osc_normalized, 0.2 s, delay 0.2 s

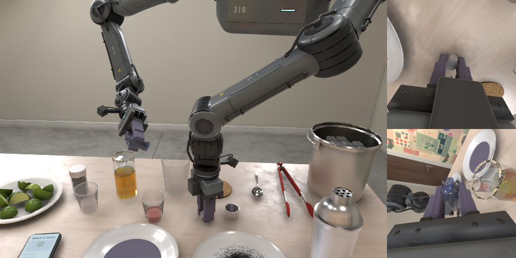R 368 -270 184, 74 62 -26, 13 -50 -85, 29. L 380 -52 18, 0 0 -100, -66 -75 0, 23. Base. Camera 987 182 545, -84 -37 -40, -41 91 0

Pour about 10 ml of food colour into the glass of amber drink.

[0.005, -0.005, -0.005, 0.169, 0.137, -0.064, 1.00, 0.000, 0.000, 0.000, 0.000, 0.000, 0.000, -0.02, 0.000, 0.000, 0.000]
